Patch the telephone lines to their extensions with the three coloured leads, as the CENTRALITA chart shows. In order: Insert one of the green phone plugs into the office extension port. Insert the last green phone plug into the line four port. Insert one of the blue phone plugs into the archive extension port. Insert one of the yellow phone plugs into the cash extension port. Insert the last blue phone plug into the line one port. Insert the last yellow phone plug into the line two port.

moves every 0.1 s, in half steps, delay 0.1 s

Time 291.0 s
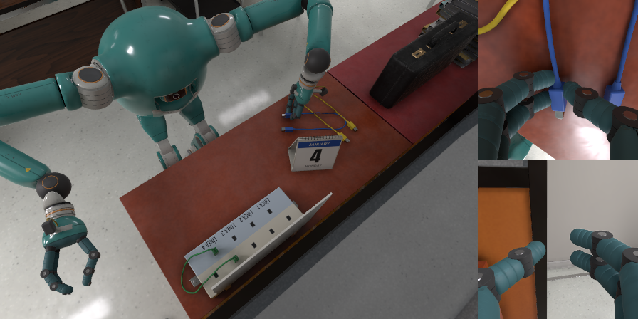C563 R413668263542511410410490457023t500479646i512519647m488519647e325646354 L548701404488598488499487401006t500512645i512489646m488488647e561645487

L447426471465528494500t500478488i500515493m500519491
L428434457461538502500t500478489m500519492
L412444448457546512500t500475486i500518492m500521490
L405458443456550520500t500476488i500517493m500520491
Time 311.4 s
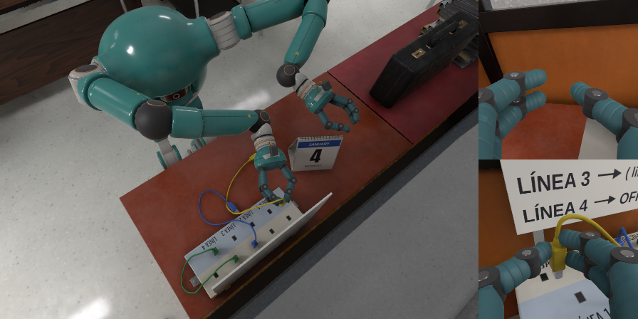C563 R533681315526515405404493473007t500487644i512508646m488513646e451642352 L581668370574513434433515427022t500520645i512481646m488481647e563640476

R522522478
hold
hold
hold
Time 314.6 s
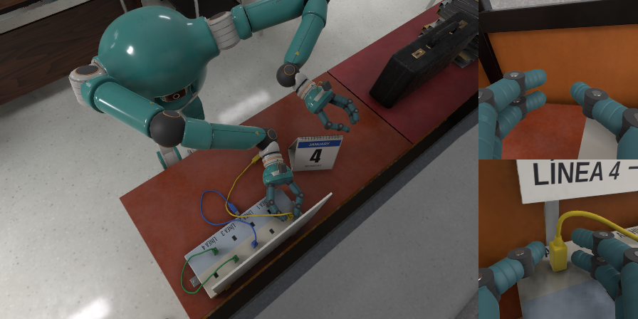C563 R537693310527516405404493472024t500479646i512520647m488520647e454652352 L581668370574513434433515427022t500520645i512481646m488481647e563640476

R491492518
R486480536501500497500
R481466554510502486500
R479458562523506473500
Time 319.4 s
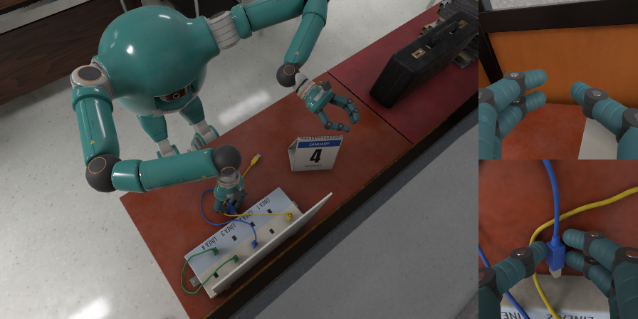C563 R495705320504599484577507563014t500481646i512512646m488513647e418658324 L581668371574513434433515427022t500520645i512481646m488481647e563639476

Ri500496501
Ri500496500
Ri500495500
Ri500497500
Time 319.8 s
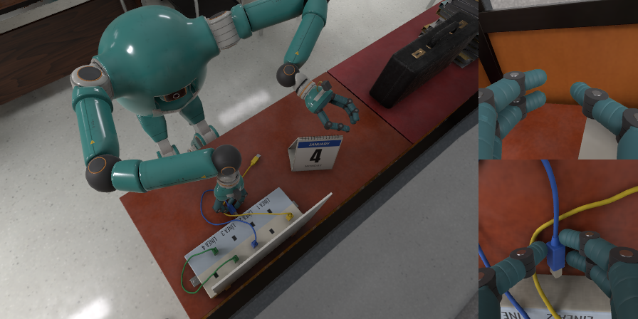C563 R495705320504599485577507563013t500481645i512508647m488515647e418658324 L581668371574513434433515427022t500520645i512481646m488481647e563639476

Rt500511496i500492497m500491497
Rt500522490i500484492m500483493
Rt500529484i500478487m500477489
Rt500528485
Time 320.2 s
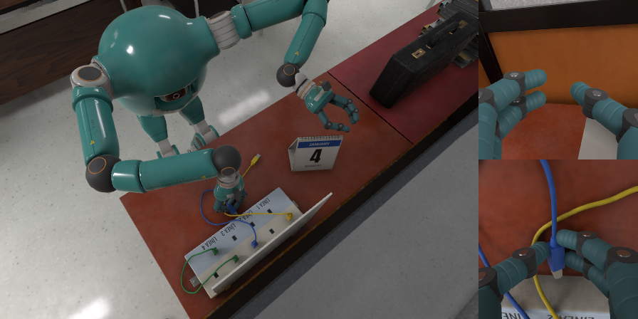C563 R495705320504599485577507563007t500484644i512506646m488511646e418659324 L581668370574513434433515427022t500520645i512481646m488481647e563639476

hold
hold
R500482500
R500460500498494501500
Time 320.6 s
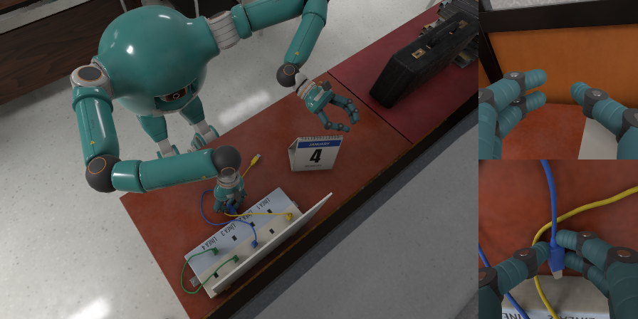C563 R494705320503599484577507563007t500485644i512506646m488511645e418658324 L581668370574513434433515427022t500520645i512481646m488481647e563639476

R501442504485470503500
R501436509473444506500
R501438512462428511500
R502446513456424517500
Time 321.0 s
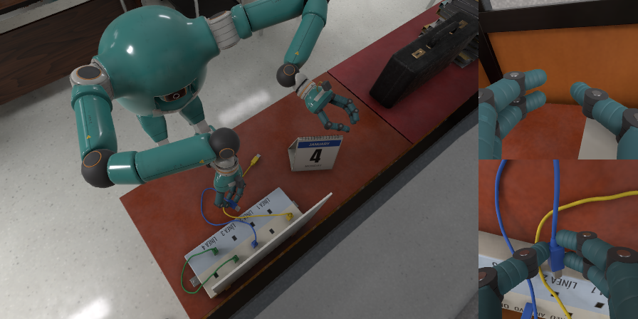C563 R495692321507595469550523583007t500485644i512506646m488511645e418651325 L581668371574513434433515427022t500520645i512481646m488481647e563639476

R504452517454422525500e503454512
R506454523453424531500e506450516
R508460531451428535500e514448522
R513466537450432540500e521436532
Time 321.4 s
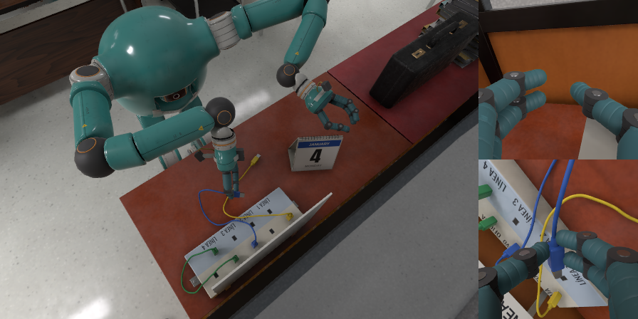C563 R496682325514581443493558581007t500485644i512506646m488511645e419640328 L581668370574513434433515427022t500520645i512481646m488481647e563640476

R524472532451436545500e533442538
R534476523448440549500e540458538
R543486510447444554500e548472540
R545492496447450557500e548478540
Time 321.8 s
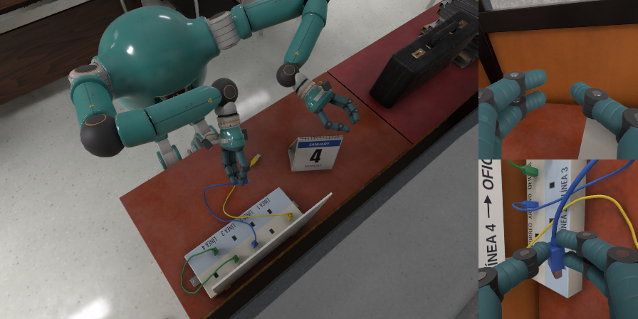C563 R501676329518563425446571546007t500485644i512506646m488511645e425632334 L581668371574513434433515427022t500520645i512481646m488481647e563640476

R548500485446456560500e548486540
R546506479446460563500e549492542
R541514475444466568500
R539518472444472568500e547514534
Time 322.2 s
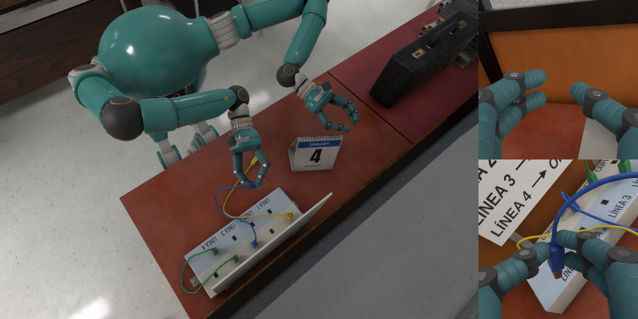C563 R512677325522534409408539493007t500485644i512506646m488511645e438629345 L581668370574513434433515427022t500520645i512481646m488481647e563640476

R540528466448478563500
R540536459456484556500
R534534461473492535500
R525528469
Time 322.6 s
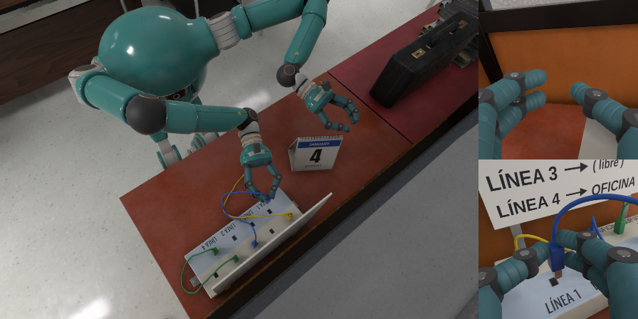C563 R521683317524513404403497476007t500485644i512506646m488511645e447635351 L581668370574513434433515427022t500520645i512481646m488481647e563640476

R514516481498498501500
hold
hold
hold
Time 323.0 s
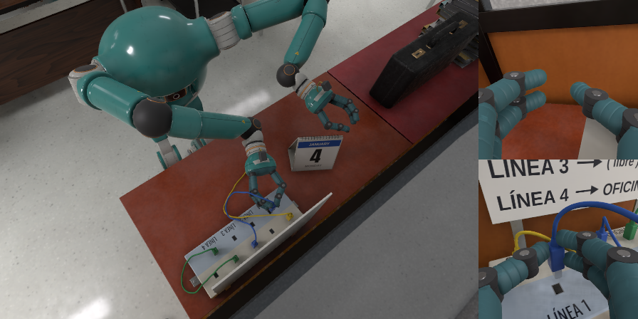C563 R523685315524512404403496475007t500485644i512506646m488511645e448637351 L581668370574513434433515427022t500520645i512481646m488481647e563640476

R498514504503498498500
R498528504506496498500
R498528501
R499520498
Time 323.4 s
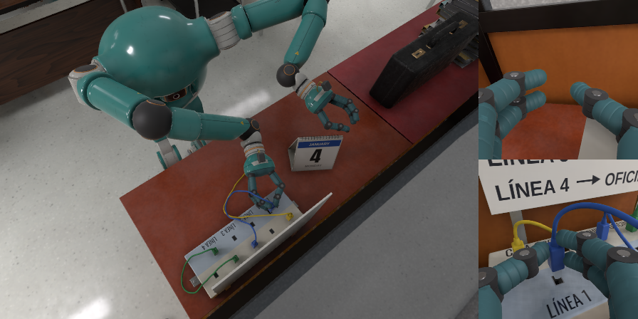C563 R522689315526515405404498473007t500485644i512506646m488511645e448639350 L581668370574513434433515427022t500520645i512481646m488481647e563640476

R500514500
R500512500
R500510500
hold
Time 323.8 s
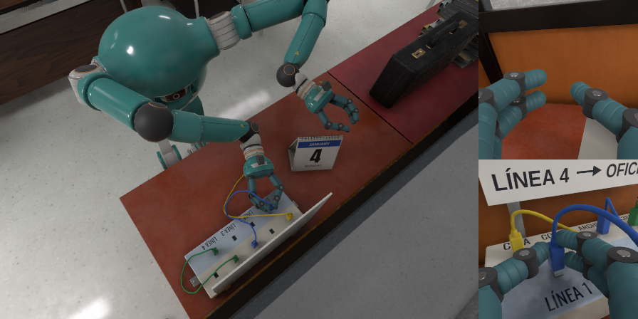C563 R522691315526514405404498473007t500485644i512506646m488511645e449640349 L581668371574513434433515427022t500520645i512481646m488481647e563640476

hold
hold
R500510500
R500516500
R500518500
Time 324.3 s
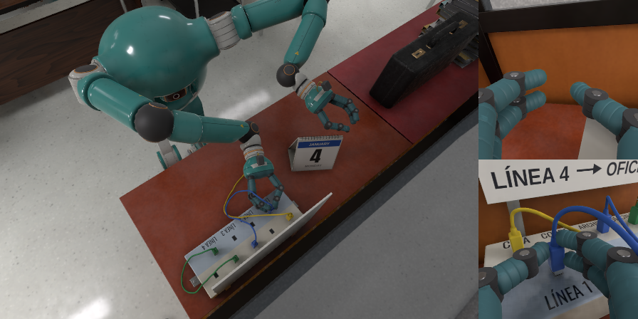C563 R522691315526514405404498473007t500485644i512506646m488511645e449641349 L581668371574513434433515427022t500520645i512481646m488481647e563640476

R500520500
R500522500
R500518500
hold
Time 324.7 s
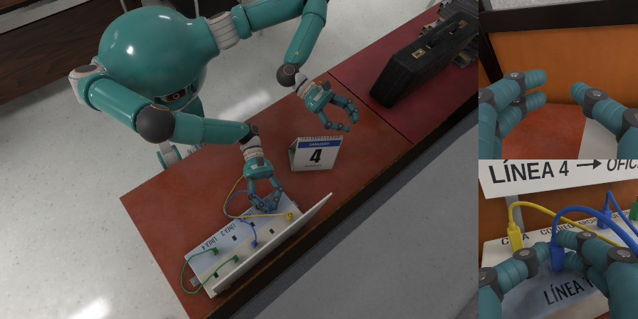C563 R522693315526514404404498473007t500485644i512506646m488511645e449642349 L581668371574513434433515427022t500520645i512481646m488481647e563640476

hold
R500508500t500524487i500482490m500482491
R500502500t500514494i500494496m500492496
R500500500t500501500i500508500m500503500
Rt500495501i500513501m500507501
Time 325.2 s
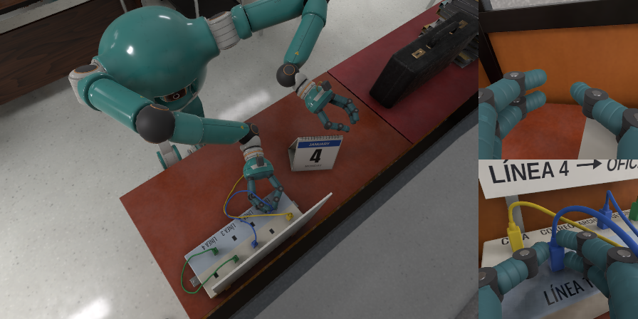C563 R522693315526514405404498473008t500485644i512507645m488512645e449642349 L581668371574513434433515427022t500520645i512481646m488481647e563640476

Ri500513501m500507501
Rt500495501i500509501m500506501
R500500500t500498501i500503501m500502501
hold
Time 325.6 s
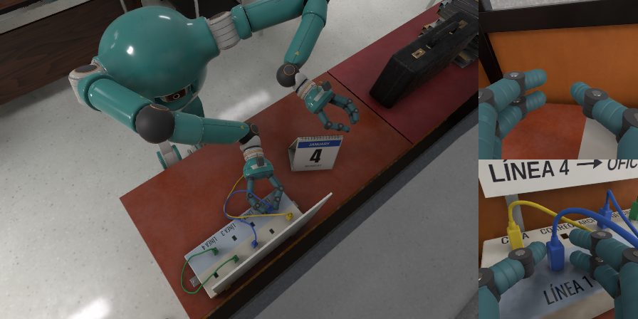C563 R522693315526515405404497473024t500479646i512520647m488520647e449642349 L581668370574513434433515427022t500520645i512481646m488481647e563640476

R499498503t500501500i500499500
R492492517
R486482536502500499500
R481468554511500495500
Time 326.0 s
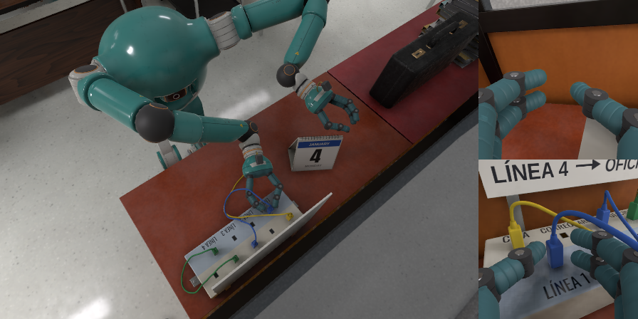C563 R521692317526515405404498473023t500480646i512519647m488519647e449641349 L581668370574513434433515427022t500520645i512481646m488481647e563640476

R480456564522502490500
R487456559539504483500
R494464549554506476500
R498476544563510475500
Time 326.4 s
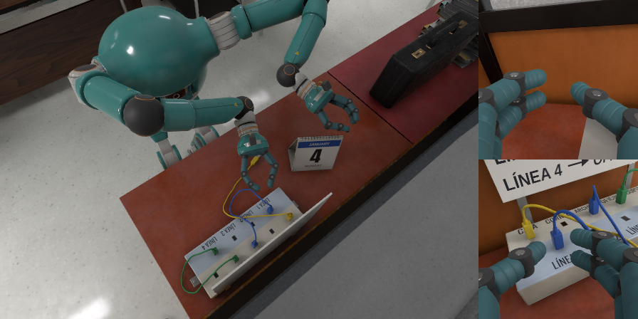C563 R518683331527537411404516477022t500480646i512519647m488519647e442632347 L581668371574513434433515427022t500520645i512481646m488481647e563640476

R499484546564514477500t500503500i500497500m500497500
R500490548562518478500t500506498i500496499m500495498e478498481
R500494548562522481500t500502500i500498500m500497500e486502486
R499496546564524484500t500506498i500496498m500495498
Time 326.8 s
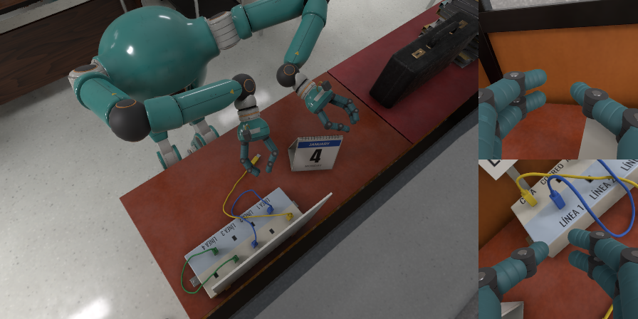C563 R517681342526570433407536502015t500484645i512516646m488516646e438631343 L581668371574513434433515427022t500520645i512481646m488481647e563640476

R499500546563526487500t500499500i500501500m500501500
R499504546561530491500t500499501i500500501
R501508545560532496500i500501501m500502501
R503514544559532499500
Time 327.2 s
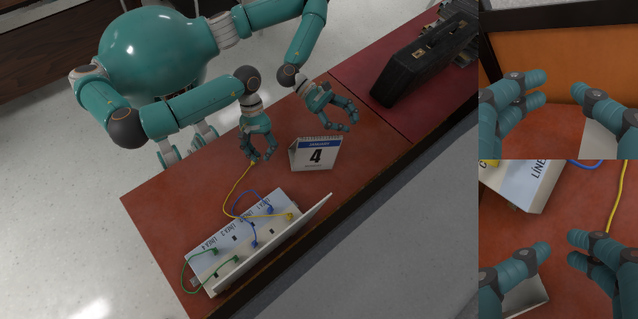C563 R517682353520592466414533539016t500483645i512516647m488516646e438636341 L581668371574513434433515427022t500520645i512481646m488481647e563640476

R500522540559534502500
R500534536557536506500
R501542531553534508500e508542490
R502546521536522507500
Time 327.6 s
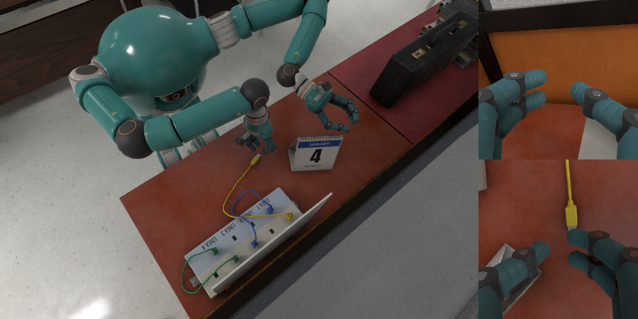C563 R517688361513599498426511566016t500483646i512516647m488516647e439643339 L581668370574513434433515427022t500520645i512481646m488481647e563640476

R501544509517510503500
R501528504506502501500
hold
hold
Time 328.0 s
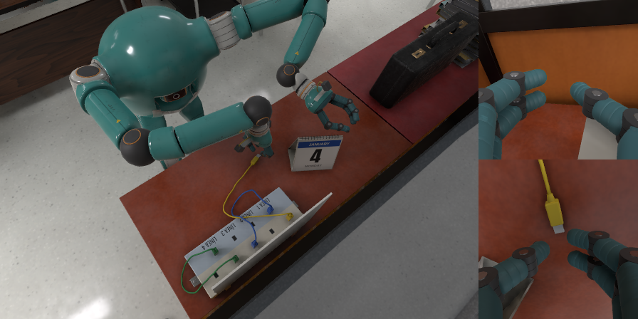C563 R517695363510599510431500572016t500483646i512516647m488516647e439649337 L581668370574513434433515427022t500520645i512481646m488481647e563640476

hold
R487510492492494491500
R474520486484488484500
R470524484481484479500
R475522488481484479500
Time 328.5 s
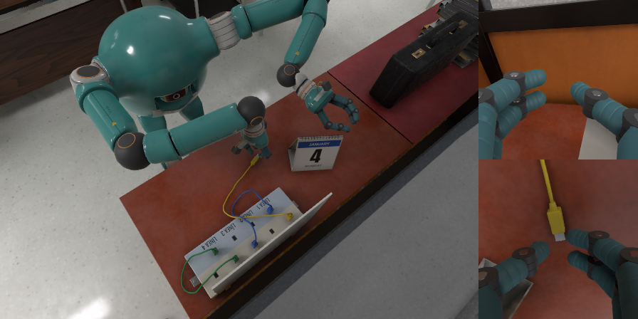C563 R514697362516599505428508569016t500483646i512516647m488516647e435650334 L581668371574513434433515427022t500520645i512481646m488481647e563640476

R481524493482484481500
R488524496483486482500
R493524497488492489500
R497524499
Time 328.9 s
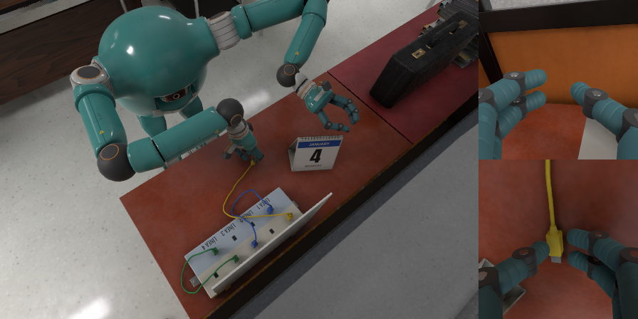C563 R510703360532595494423529557016t500483646i512516647m488516647e425653327 L581668370574513434433515427022t500520645i512481646m488481647e563640476

R503516498
R508510494
R512510492503500505500t500499500
R510512493507500507500
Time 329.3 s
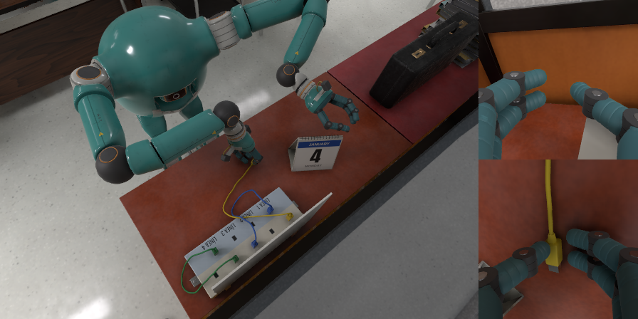C563 R511705359533594493423531556015t500484645i512515646m488516647e426654328 L581668371574513434433515427022t500520645i512481646m488481647e563640476

R508512494507500507500i500501501
R507512496507500510500
R507512496507500510500i500502502
R505512497506500508500t500499500i500499501m500496500
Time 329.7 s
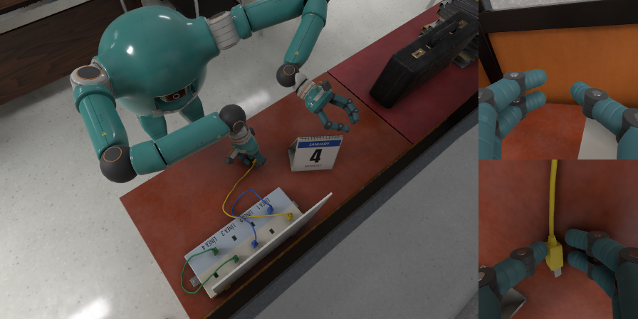C563 R513705358527596497422524557017t500482645i512514645m488516647e429655329 L581668371574513434433515427022t500520645i512481646m488481647e563640476

R503510498t500499500i500497501m500495500
R502510499502500503500t500501500m500495500
Rt500501500i500498502m500495500
Ri500498502m500495500
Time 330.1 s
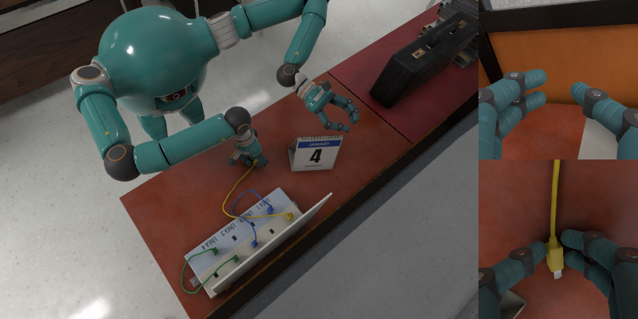C563 R513706357524597499421520558013t500481646i512509645m488512647e430655330 L581668371574513434433515427022t500520645i512481646m488481647e563640476

Ri500498502m500495500
Ri500498502m500500499
Rt500506498i500499500m500495498
Rt500518493i500491496m500486494
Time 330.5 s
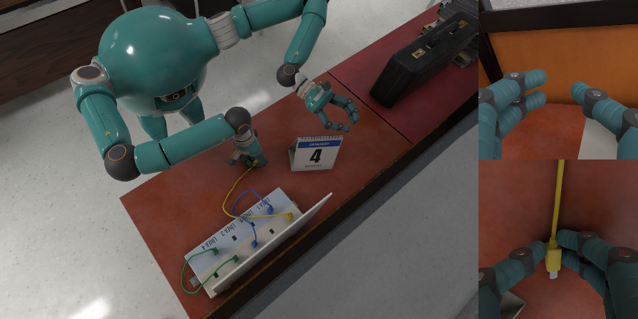C563 R513706358524597499421520558010t500480646i512506646m488509647e430655330 L581668371574513434433515427022t500520645i512481646m488481647e563640476

Rt500528486i500484491m500478489
Rt500530484i500481490m500477488
hold
hold
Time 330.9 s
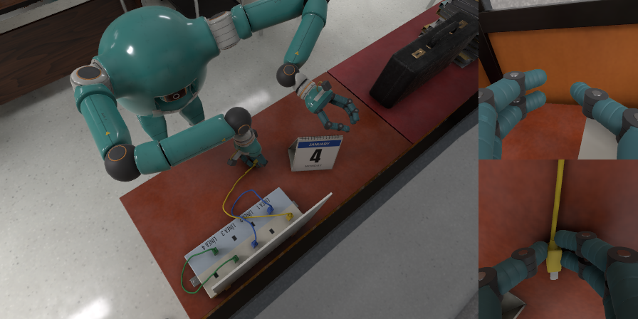C563 R513706357524597499421520558006t500483645i512505645m488508646e430655329 L581668371574513434433515427022t500520645i512481646m488481647e563640476

R501482497e496484501
R499456496497496499500
R494428492481486493500t500527486i500483491m500479489
R488416486462474489500t500521490i500488494m500483492
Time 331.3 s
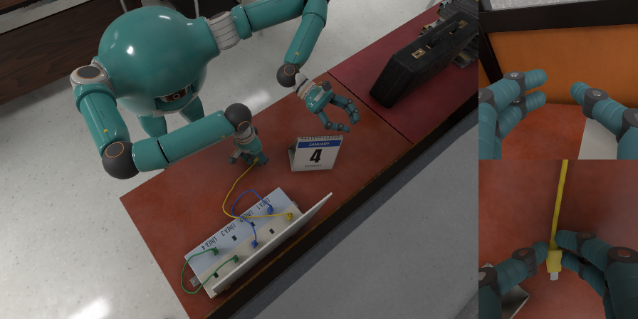C563 R513698356526596495419525553006t500483645i512505645m488508646e429650330 L581668370574513434433515427022t500520645i512481646m488481647e563640476

R482416476447466489500
R477424465437462492500e467432505
R470438451433462497500
R466448441431464500500
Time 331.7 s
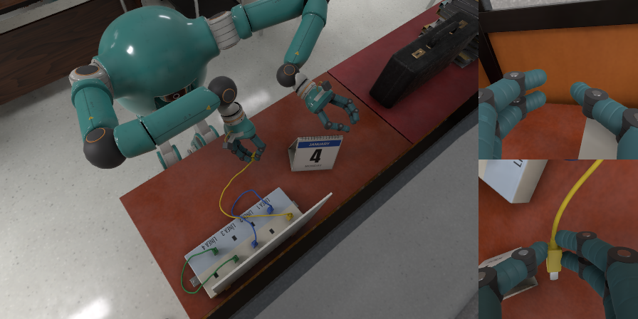C563 R508681348538585463412546514006t500483645i512505645m488508646e422636331 L581668371574513434433514427022t500520645i512481646m488481647e563640476

R465462432428468504500
R467470426426472508500
R472480422427476513500
R481490417427480517500
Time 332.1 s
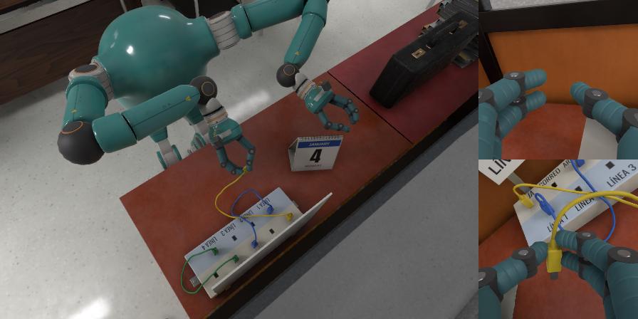C563 R502674334546562436412539475006t500483645i512505645m488508646e415632329 L581668370574513434433515427022t500520645i512481646m488481647e563640476

R495508417425486521500
R510524417426490523500
R526540423435494522500t500524489i500485493m500481491
R534546429447498518500t500526486i500483491m500479489
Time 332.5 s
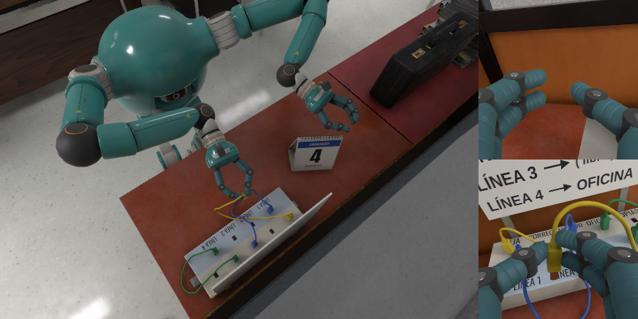C563 R503677314546525415412502453006t500483645i512505645m488508646e416635329 L581668371574513434433515427022t500520645i512481646m488481647e563640476

R534544443468500509500t500529485i500481490m500477488
R527534458488500503500
R513518477
Rt500524488i500485492m500481490
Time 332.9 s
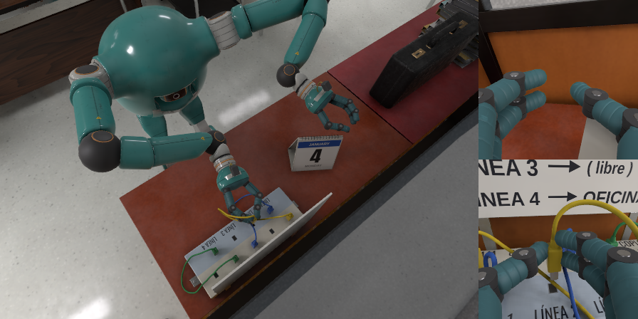C563 R509684305546515412412491453006t500484645i512505645m488508646e422641329 L581668370574513434433515427022t500520645i512481646m488481647e563640476

Rt500520490i500488494m500483492
hold
hold
hold
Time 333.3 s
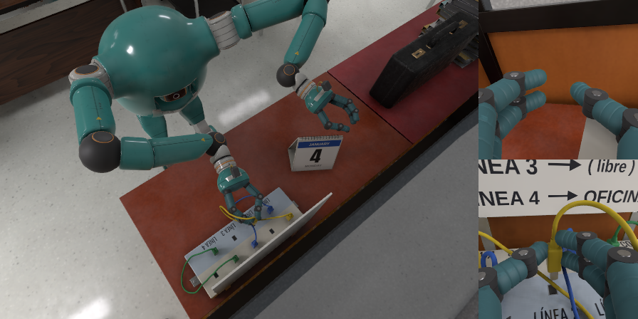C563 R509684305546515412412491453006t500483645i512505645m488508646e422641329 L581668370574513434433515427022t500520645i512481646m488481647e563640476

hold
R502502499
R511508495499498498500
R519514492
R514516493499498498500
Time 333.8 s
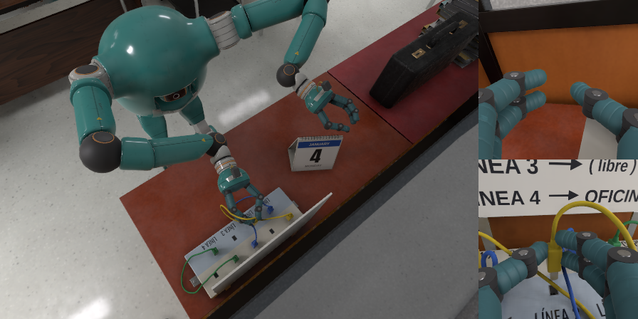C563 R511685304546515413413491452006t500483645i512505645m488508646e423642329 L581668371574513434433515427022t500520645i512481646m488481647e563640476

R507514496
R502516499
R499514503
R493508507
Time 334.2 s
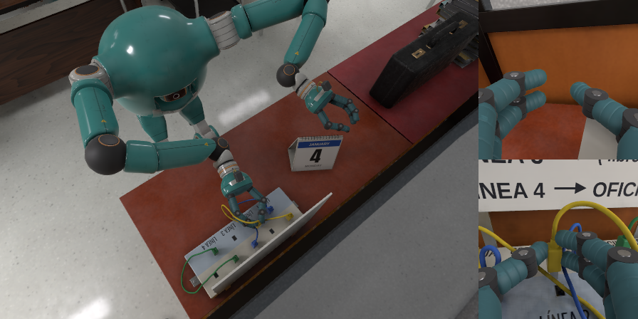C563 R512688303547514413413492452006t500483645i512505645m488508646e424644329 L581668370574513434433515427022t500520645i512481646m488481647e563640476

R484502513e496492501
R477498515
R477498515
R493500504
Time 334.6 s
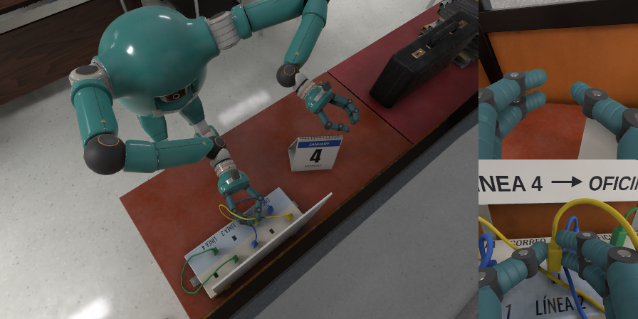C563 R508689306547514413413492451006t500483645i512505645m488508646e422643328 L581668371574513434433515427022t500520645i512481646m488481647e563640476

R509500492
R512502492
hold
R500504500
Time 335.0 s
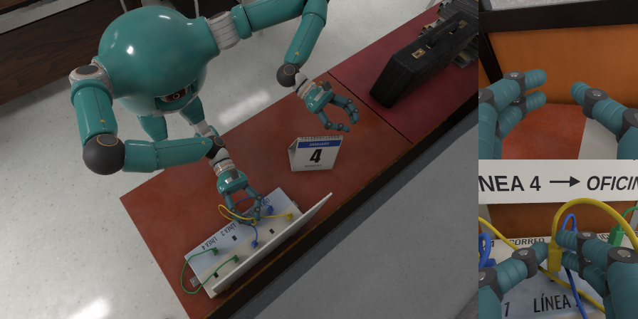C563 R509689305547514413413492452006t500483645i512505645m488508646e423643329 L581668370574513434433515427022t500520645i512481646m488481647e563640476

R500508500
R500512500
R501512502t500522489i500486493m500482491
R500510500t500525488i500484492m500480490
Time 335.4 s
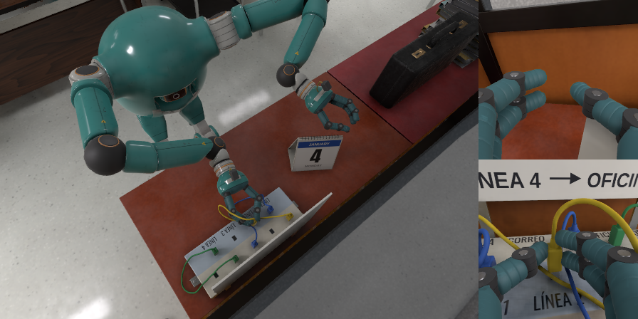C563 R509690305547514413413492452006t500483645i512505645m488508646e423644328 L581668370574513434433515427022t500520645i512481646m488481647e563640476

Rt500527485i500482490m500478488
Rt500529485i500481490m500476488
hold
R500506500
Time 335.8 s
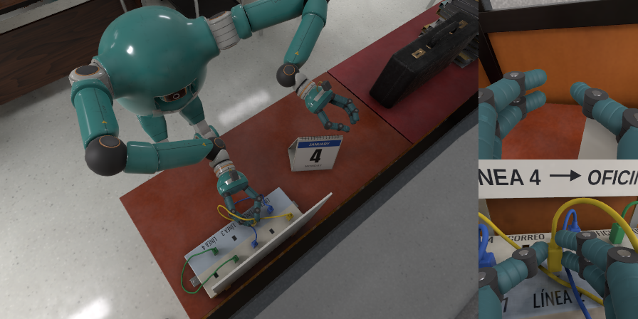C563 R509691305547514413413492452006t500484645i512505645m488508646e423644328 L581668371574513434433515427022t500520645i512481646m488481647e563640476

R500512500
R500516500
R500520500
R502522499
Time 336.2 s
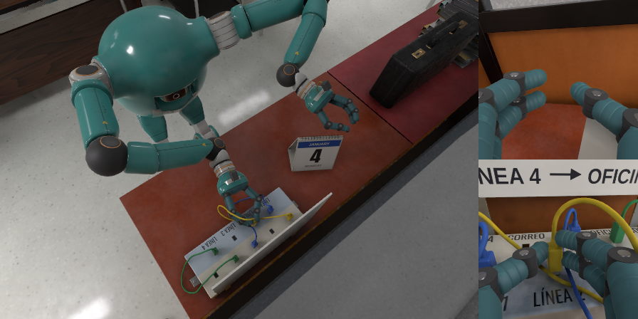C563 R509691305547513413413492452006t500484645i512505645m488508647e424645328 L581668371574513434433515427022t500520645i512481646m488481647e563640476

R502524499
hold
R500518500
hold
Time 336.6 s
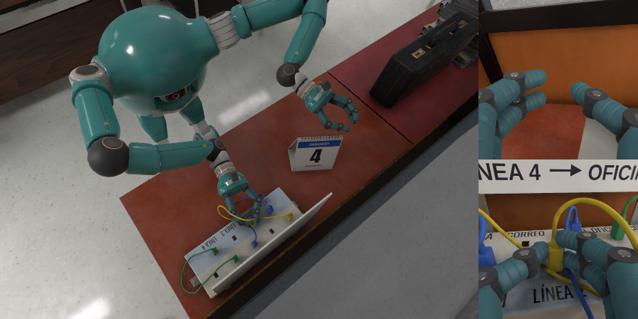C563 R509692305547512413413492452006t500484645i512505645m488508647e424646328 L581668371574513434433515427022t500520645i512481646m488481647e563640476

hold
R500510500t500525486i500483491m500479489
R500504500t500514494i500495497m500491495
R502504499t500501499i500509501m500505499
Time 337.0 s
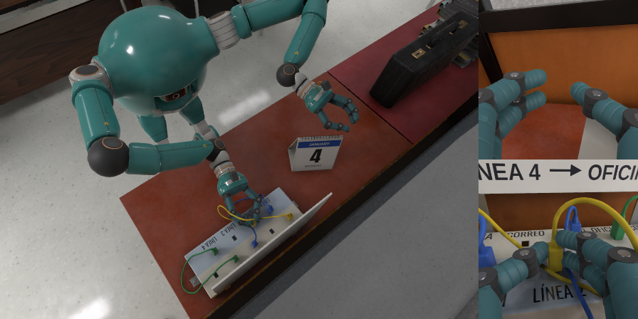C563 R509692305547513413413492452006t500484645i512505645m488509647e424646328 L581668371574513434433515427022t500520645i512481646m488481647e563640476

Rt500496501i500513502m500510500
Rt500495501i500513502m500510500
Rt500495501m500509500
Rt500498500i500503500m500506500
